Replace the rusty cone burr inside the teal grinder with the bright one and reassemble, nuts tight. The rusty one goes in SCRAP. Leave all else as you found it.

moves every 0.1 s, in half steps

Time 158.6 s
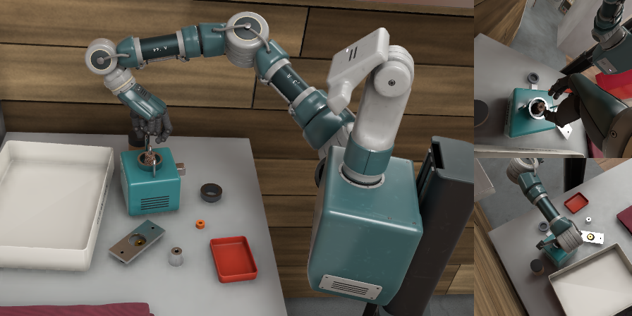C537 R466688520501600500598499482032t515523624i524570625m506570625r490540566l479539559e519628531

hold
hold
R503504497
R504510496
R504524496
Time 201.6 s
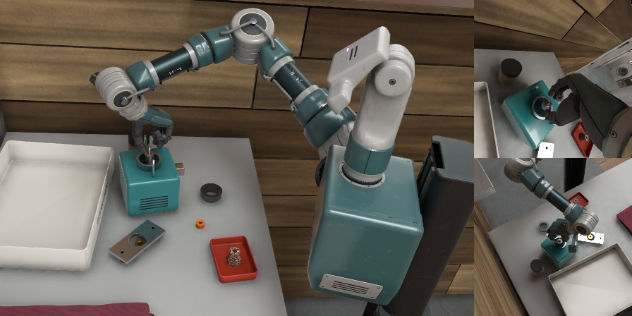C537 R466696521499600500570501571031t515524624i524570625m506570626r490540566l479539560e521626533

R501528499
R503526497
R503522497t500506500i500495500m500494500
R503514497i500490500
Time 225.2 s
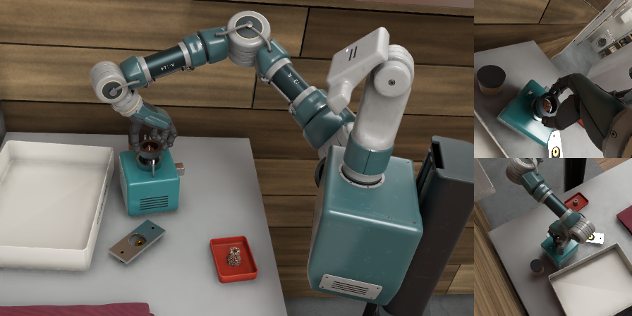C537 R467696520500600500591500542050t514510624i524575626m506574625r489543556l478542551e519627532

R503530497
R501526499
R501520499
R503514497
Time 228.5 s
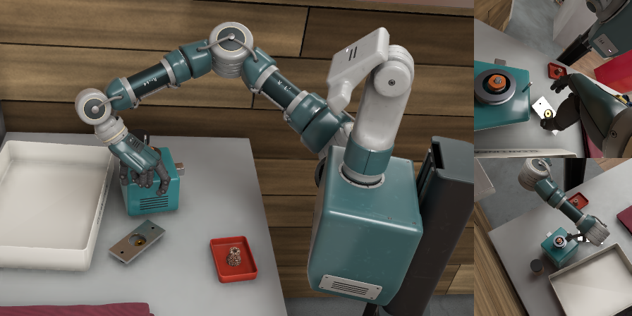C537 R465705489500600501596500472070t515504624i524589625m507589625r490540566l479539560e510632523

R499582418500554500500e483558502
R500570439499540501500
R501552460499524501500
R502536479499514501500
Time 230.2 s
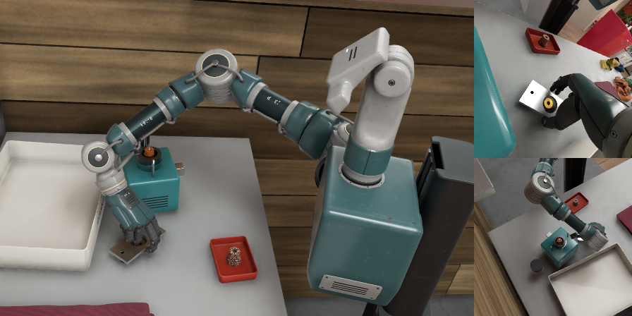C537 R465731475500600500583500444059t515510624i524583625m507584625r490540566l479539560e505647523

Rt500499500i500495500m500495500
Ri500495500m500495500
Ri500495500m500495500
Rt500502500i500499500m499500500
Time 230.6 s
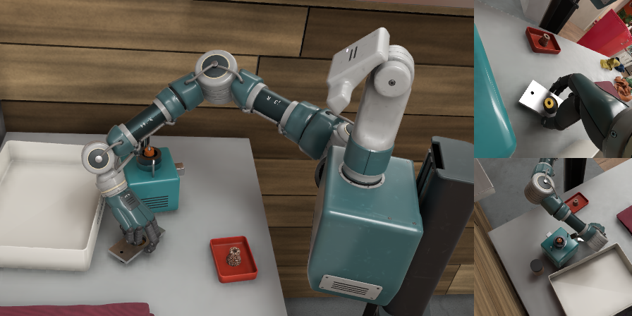C537 R465731475500600500583500444056t515508624i524579625m507579625r490540566l479539560e505648523

Rt501511500i500498500m500498500r500500499l500500499
Rt501519499i499495499m500495499r500500497l501500497
Rt501523498i499491499m500491498
Ri499489499r500500497l501501497
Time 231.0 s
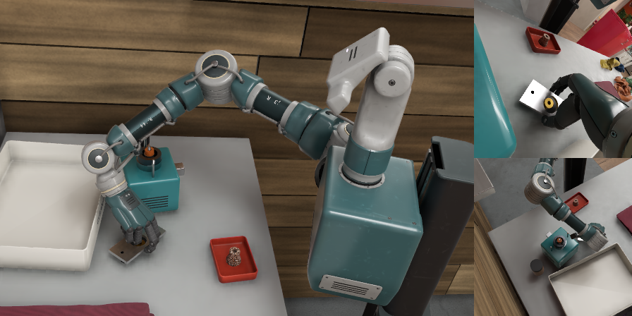C537 R465731475500600500583500444053t515511625i524579625m507579625r490540564l479539557e505648523

Rt501521497i499488498m499489497r500500497l501500497
R501496499r500500497
R501494499r500500497l500500498
R502482496
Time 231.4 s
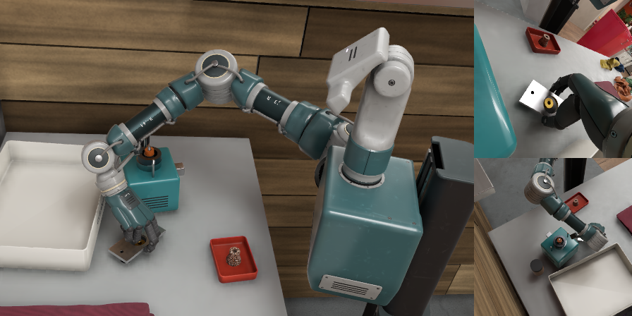C537 R465731476500600500583500444053t515511624i524578625m506578625r490540560l479539554e505648523

R502466496r500501497l500500498
R501442499
R501420501500498500500m500490498r500501498l500501498
R501404507500494500500
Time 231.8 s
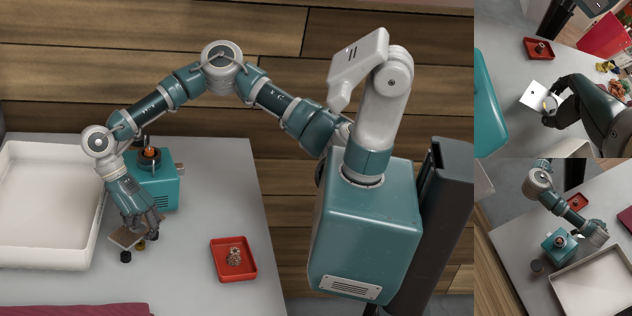C537 R465719476500600500583500444053t515511624i524578625m506578625r490541558l479540552e507642524

R501396518500488500500
R502394534500480500500r499501499l500501499e518448502
R502394548500472500500
R501404557500466500500
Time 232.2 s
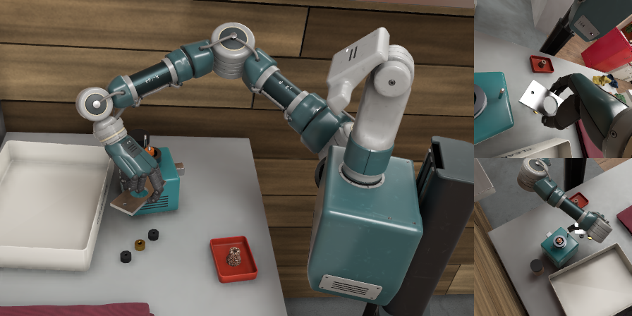C537 R465698484500600500591500458053t515511624i524578625m506578625r490542557l478541551e511632525

R503422564500462500500i499489499r500502499l500501500
R503444567500460500500
R501470568501460501500
R503486567501460501500
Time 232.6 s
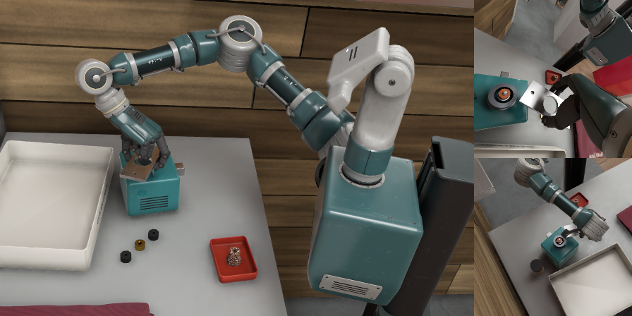C537 R466688497499600499599501483053t515511624i523578626m506578625r490543556l478542551e514628527

R503496567503460500500
R504498565501462499500e507498507
R504502565500462500500e510488504
R503500561501464501500e513484505
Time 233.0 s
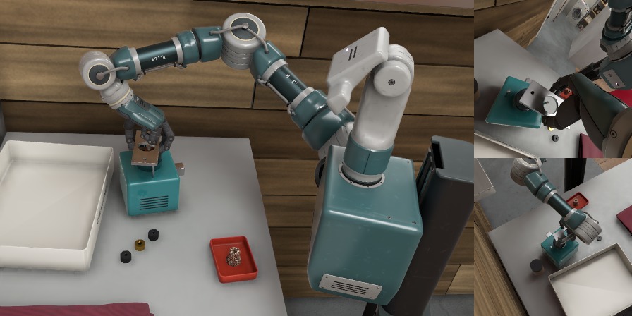C537 R466688509500600499600500507053t515511624i523578626m506578625r490543556l478542551e516628529

R503500555501466501500e511490506
R503504544501472501500e508494506
R502512531500480500500e504504507
R502516517500488500500
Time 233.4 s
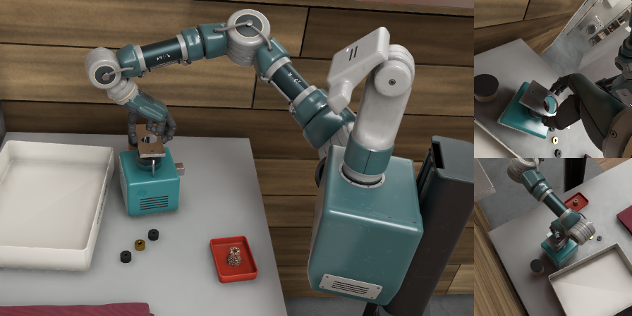C537 R466689519500600500597500526053t515511624i523578626m506578625r490543556l478542551e519626530

R503518506
R503514500501498501500
R501508499
hold
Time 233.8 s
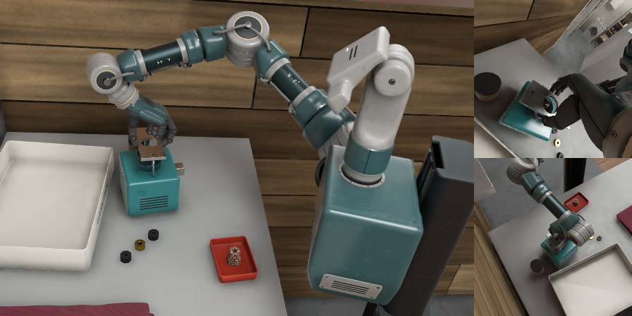C537 R466692521499600500596501529053t515511624i523578626m506578625r490543556l478542551e519627531

hold
R503498497
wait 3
R503500497500498500500
R501502499500496500500
R501506499
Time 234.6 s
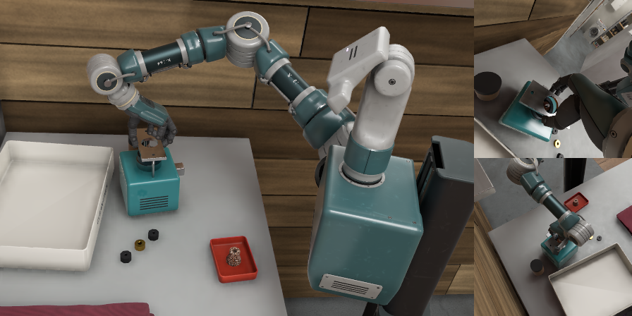C537 R466693521500600500595500530053t515511624i523578626m506578625r490543556l478542551e519628531

R501510499
R503510497
R503508497
R503504497
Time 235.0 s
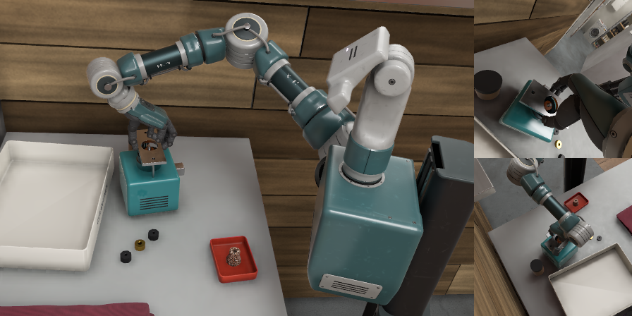C537 R466695521500600500595500530053t515511624i523578626m506579625r490543556l478542551e518628532

R503502497
hold
hold
hold
R501500499
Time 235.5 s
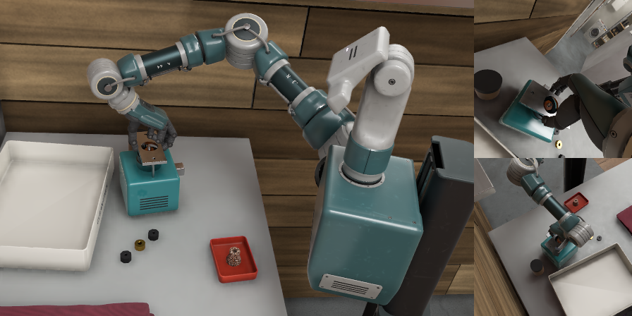C537 R466695521500600500595500530053t514511624i524578626m506579625r490543556l478542551e518629532

R501504499
R503510497
R503514497
R503514497
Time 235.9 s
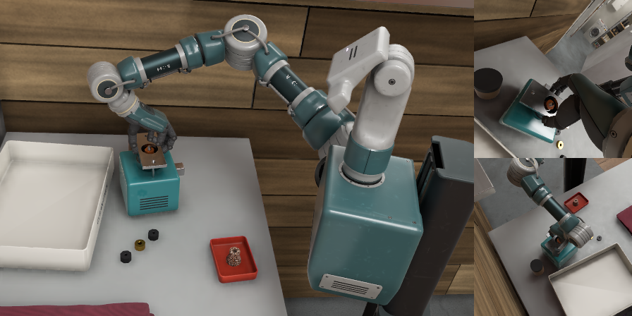C537 R466698521500600500595500530053t514511624i524578626m506579625r490543556l478542551e518630532

R503512497
R503508497
R501504499t501517498i499492499m500492498
Rt500506500i500497500m500498500
R501504499t500499500i500501500m500501500
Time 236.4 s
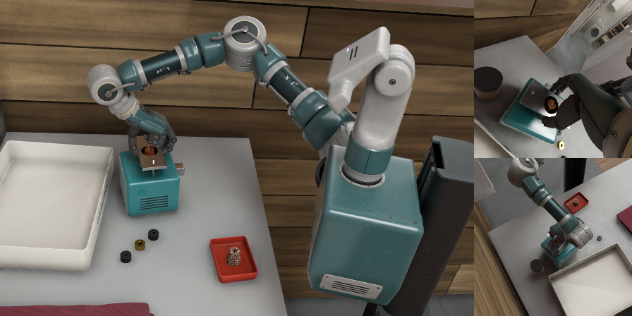C537 R466699521500600500595500530053t514510624i523578626m506578625r490543556l478542551e518630532

Ri500502500m500502500
Rt500499500i500502500m500502500
Rt500498500i500503500m500503500
Rt501495500i500507500m500507500r500499501l500499501
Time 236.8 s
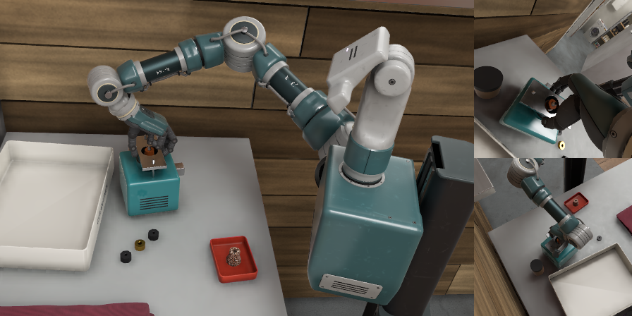C537 R466700521500600500595500530058t514508624i524581626m506581625r490543556l478542551e518631532

Rt501494500i500509500m500508500r500500503l500500503
Rt501497500r500499504l500499504
Rm500503500r500497505l501497504
Rt500501500r500498506l501498505
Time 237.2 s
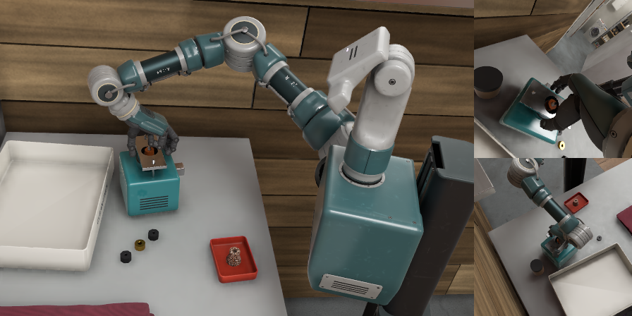C537 R466699521500600500595500530071t515503624i524589626m506588625r490542559l478541554e518631532

hold
R502496496t500501500
R502488496r500500502l500500502
R500474497t500506500i500496500m500494500
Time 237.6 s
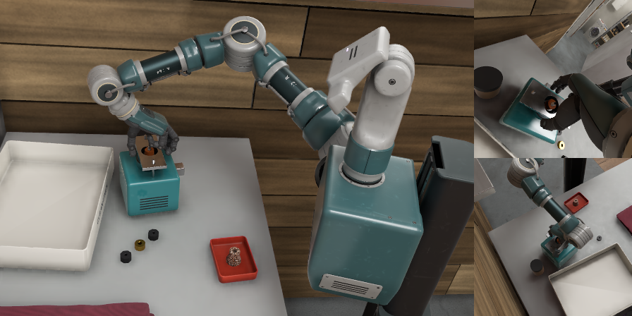C537 R466699521500600500595500530070t515504624i524590626m506589625r490541565l478539559e518630532

R501454499500498500500t500511500i500490500m500489500
R500442492500492500500t500512500i500489500m500488500
R499440482500480500500t500511500i500489500m500489500l501500500
R497454462500460500500t500508500i500495500m500495500e498468477
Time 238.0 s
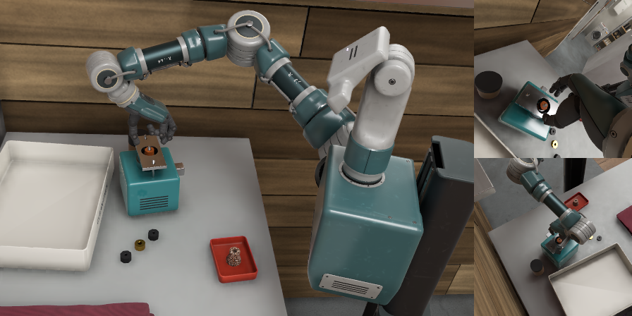C537 R466689519500600499593501536046t515516624i524578626m506576625r490541566l478539560e519626531

R493474443501436501500t500502500i500494500m500496500e494468473
R491490423501414501500t500502500e489474471
R489500411500398500500t500503499i500496499m500497499l500500499e489478474
R490514405499390501500t500501500i500499500m500499500l500500499e489484477
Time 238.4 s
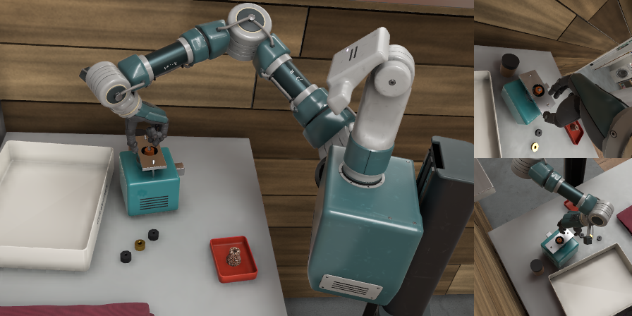C537 R464686506500600500561500579037t515520624i524572625m506572625r490541566l479539560e517620525

R488532404499388501500t500501500l501500500e488494481
R490558405499388501500l500500501e482508484
R488584404499388501500e476522487
R490600405499390501500e472534488
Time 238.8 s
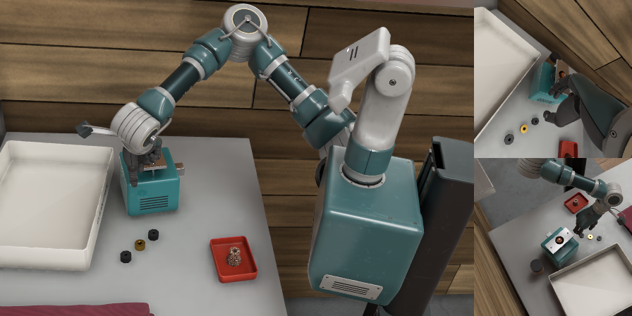C537 R461696487500600500488500599036t515521624i524572626m506572625r490540566l479539560e514621522

R490608408499394501500e469544491
R492604416497404500500e470546492
R493594429497418500500
R496578449499440501500
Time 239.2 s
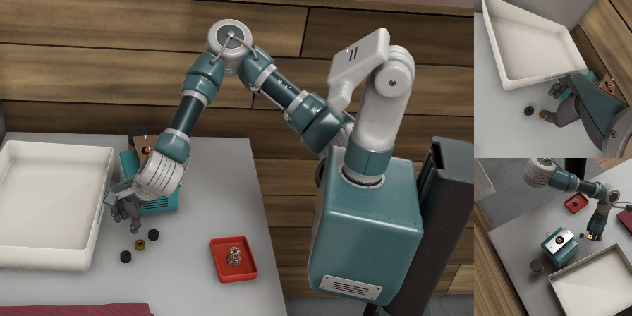C537 R458717470501600500428501570036t515521624i524572626m506572625r490540566l478539560e508629519

R498558469497464503500
R499538484499482501500
R499520493
R500508497
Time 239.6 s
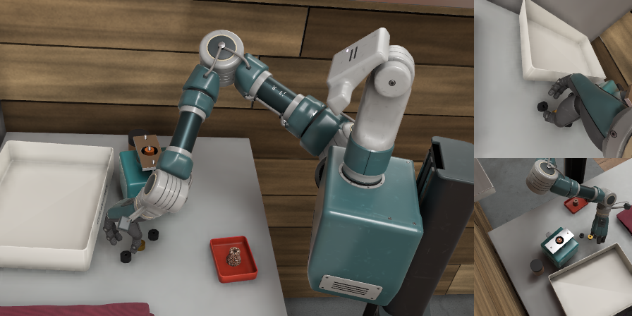C537 R458726466501600500417500555036t515521624i524572626m506572625r490540566l478539560e505634518

hold
hold
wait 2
R500500500
hold
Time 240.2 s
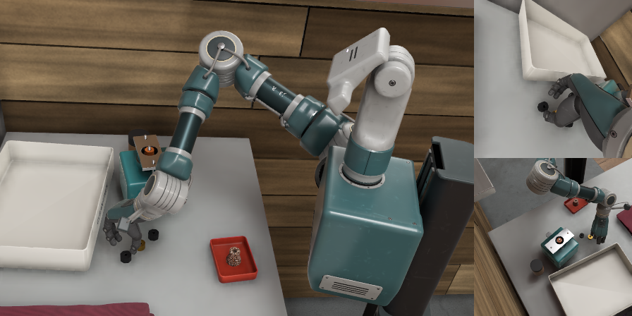C537 R458726466500600500417500556036t515521624i524572626m506572625r490540566l478539560e505634518

hold
hold
R501502499
R501508499
R503518497
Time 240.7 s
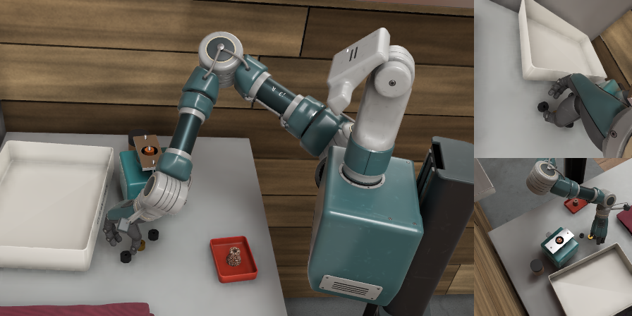C537 R458727466500600500417500556036t515521624i524572626m506572625r490540566l478539560e505635518

R503528497
R503530497
R501526499t500503500i500496500m500498500
R500516497t500505500i500494500m500495500
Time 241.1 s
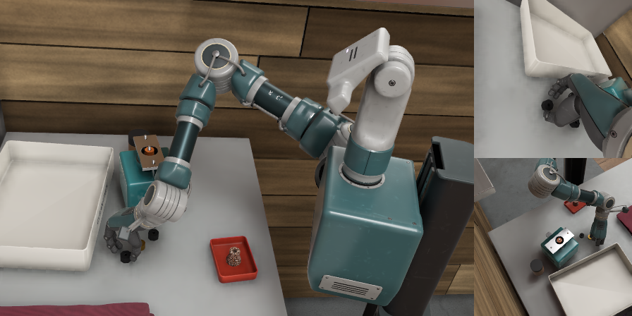C537 R458733466500600500417500556033t515523624i524570626m506571625r490540566l478539560e504638518

R502510496i500494500
Rt500504500i500494500m500495500
R501500499t500504500i500494500m500495500
Rt500504500i500494500m500495500
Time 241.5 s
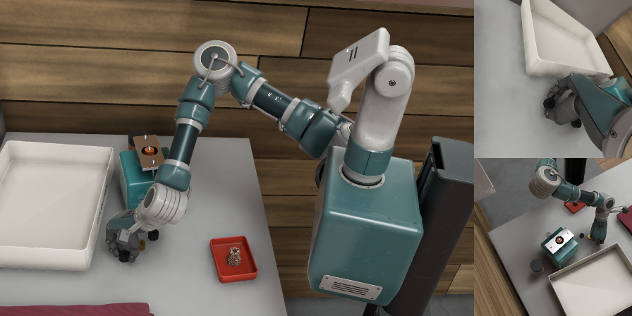C537 R458734466500600500417500556022t515527624i524563626m506564625r490540566l478539560e503639517

Rt500499500i500499499m500495500
Rm500495500
Rm500498500
Rt501512498i499493499m500498499r500500499l500500499
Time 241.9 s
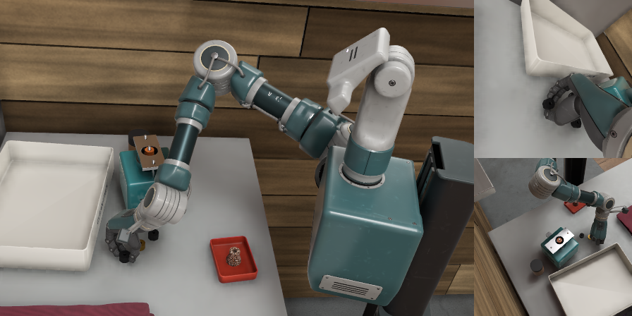C537 R458733466500600500417500556022t515525625i524563625m506560626r490540566l478539560e503639517

Rt501519495i499490498m500496497r500500497l501500497
Rt501513497i499493499m500497498
Rt501513497i499491498m500496498r500500497l501501497
Rt502514496i498490497m499495498r500500497l501500497
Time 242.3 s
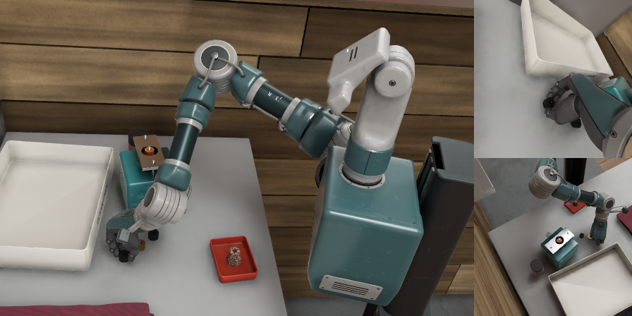C537 R458733466500600500417500556018t514529624i524562626m506561625r490540562l479540556e503639517

Rt502516496i498489497m499494498l501500498
R501498499i498489496r500500497l500500498
R501492499t503516495l500500498
R503482497t503517495i498488496r500501497l500500498
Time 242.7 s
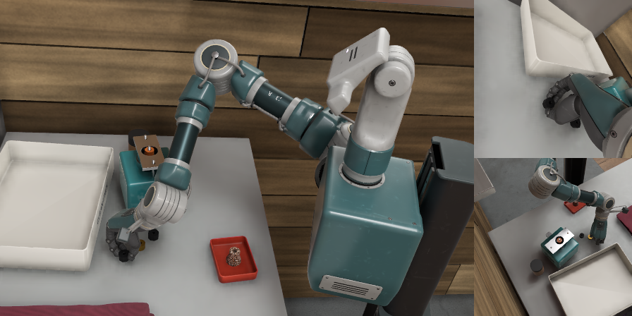C537 R458733466500600500417500556016t514529624i525562626m506559624r490540559l479540554e503639517

R501468499l500501498
R501456501i497488496r500501498
R501442510500498500500t504518495l500501499
R502432523500496500500i497487495r499501498l500501499e536454529
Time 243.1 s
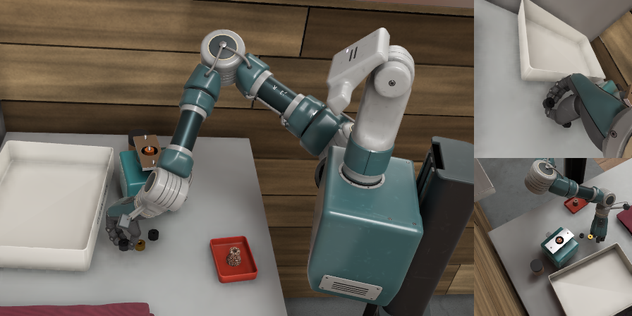C537 R458723468500600500417500555016t514529624i524562626m505559624r490541557l478541552e506634520

R503424538500496500500t504518494e551450542
R504420554500494500500t503519494i497486495r500501499l500501499e565454554
R505418567500492500500r500501499e578464564
R505416578500492500500i497485495m500495498e587470569
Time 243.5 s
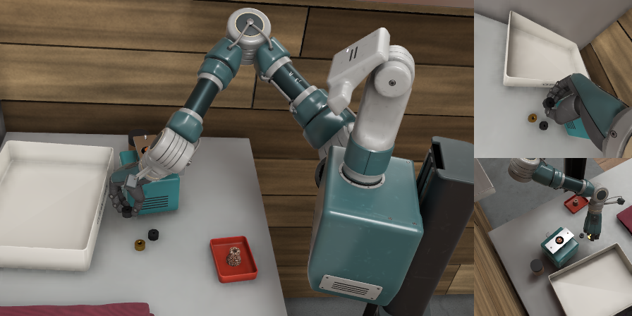C537 R459707480501600500414501552016t515530624i524562626m505559624r490543556l478542551e519625530

R505418584499492501500e593494574
R504420585499490501500e594512573
R505426586501490501500e589520564
R505436586501490501500e584516550
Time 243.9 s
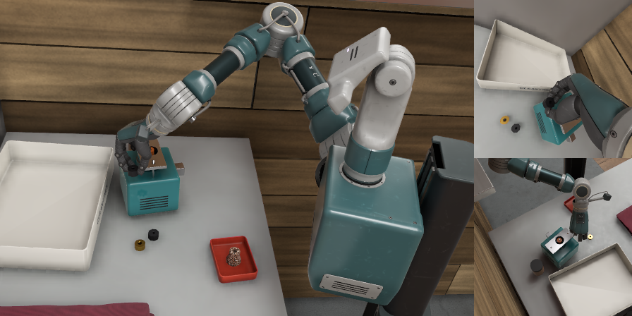C537 R460692498500600499411500546016t515530624i524562626m505559624r490543556l478542551e537625544

R506450585501492501500
R506466585500492500500
R505482584500492500500t503521493i498484494
R505492584501490501500e554546531
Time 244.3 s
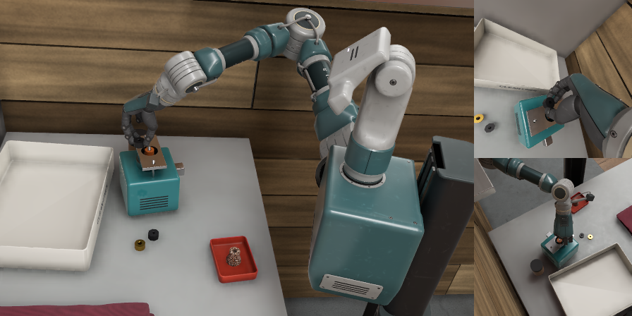C537 R461686515500600499409501541016t514530624i524562626m505559624r490543556l478542551e551630552

R505498578501492501500i497483494e549550528
R505498572501492501500
R506502558
R503506544501496501500
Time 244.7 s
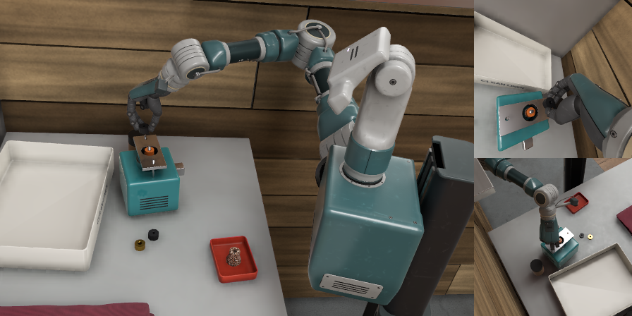C537 R462686529500600499407500537016t514530624i524562626m505559624r490543556l478542551e560638556

R502512528
R502516517501498499500
R503514509
R501512501
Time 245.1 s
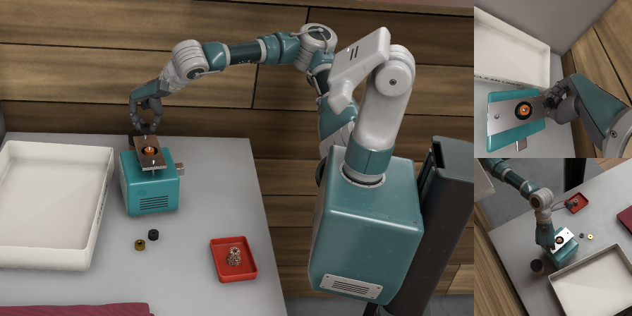C537 R462689533501600500406501535016t514530624i524562626m505559624r490543556l478542551e562640557

R501508499
hold
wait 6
R503498494
hold
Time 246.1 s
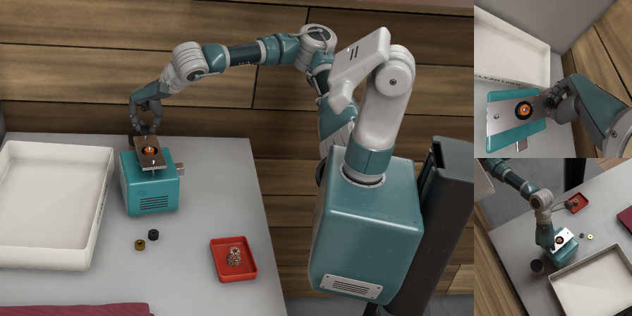C537 R462690533501600500407501536016t514530624i524562626m505559624r490543556l478542551e562641557

Ri497482493
hold
hold
R501502501
R500504503
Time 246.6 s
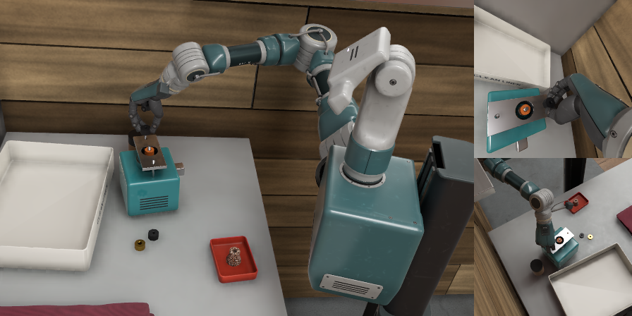C537 R462691533501600500407501536016t514530624i524562626m505559624r490543556l478542551e562641557

R501510504
R501516501
R501518499m501496499
R500514497
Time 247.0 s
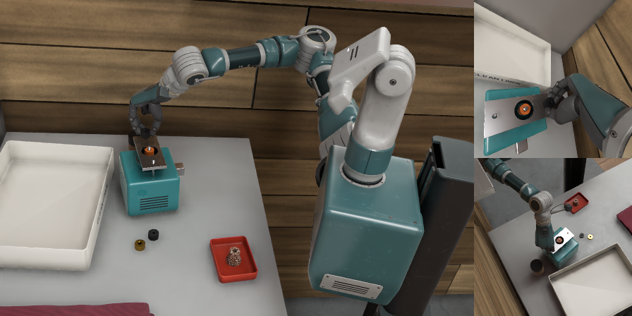C537 R462694534501600500407501536016t514530624i524562626m506559625r490543556l478542551e562642557

R503510497
hold
R503502497
hold
hold
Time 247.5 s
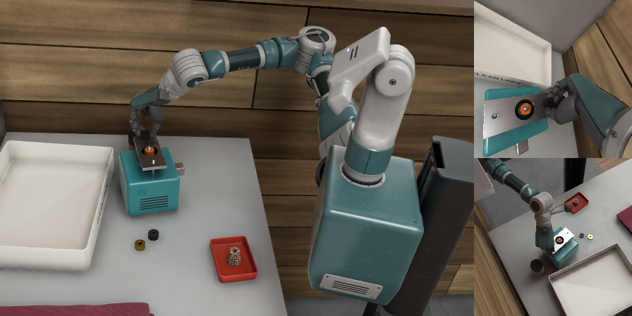C537 R461695534500600500407500536016t514530624i524562626m506559625r490543556l478542551e562642557

R503500497499544499500t504519494i497483494m500496498
R506500497500590497500t504518494i498484494m500497498
R504502496501616499500t504517495i498485494m500497499
R504502496501620499500
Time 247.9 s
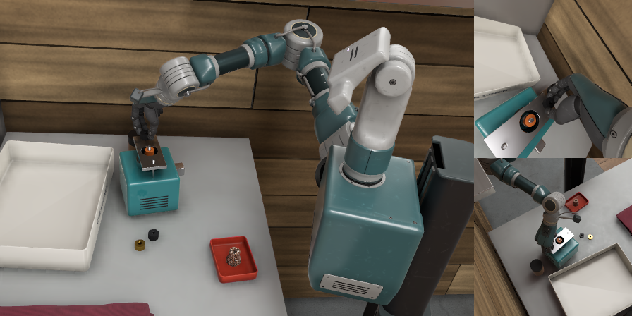C537 R462695534499600499441500581016t514529624i525562625m506559625r490543556l478542551e553638554

R503500497500620497500t504516495m500498499
R503502497502620496500e398474448
R502500496502620496500m500499500
R500500497503620497500t505517495
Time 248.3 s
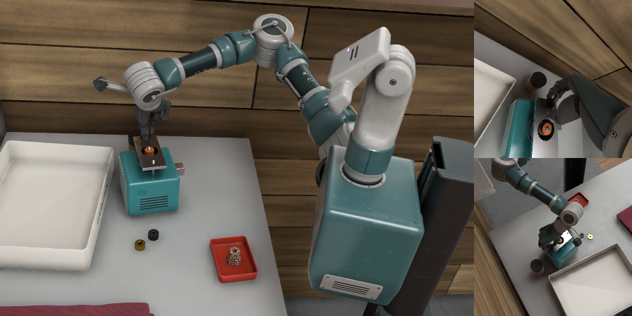C537 R462695533499600499509501600016t514528624i525561625m506559624r490543556l478542551e534633545

R500500497500620497500e423500449
R500500497501620499500e433500450
R499500499501620499500e443498452
R497500500501620499500e452502458
